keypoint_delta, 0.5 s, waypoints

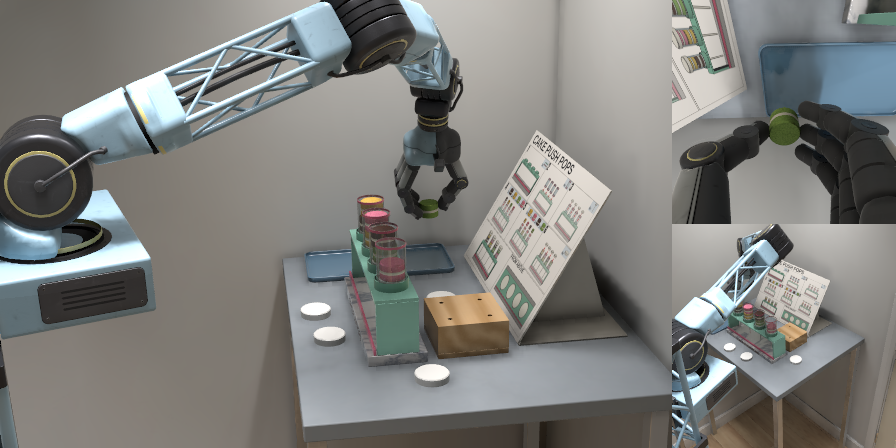R 164 629 1929, -3 97 26, -100 -2 -2, 34, tips 0 -29 175, 30 25 178, 0 28 178, -30 26 177. Base. Camera 761, -1 33 94, 100 4 0

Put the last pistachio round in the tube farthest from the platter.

R459458412518499465563500518t500503500i500500500m500495499r500500500 B500500500
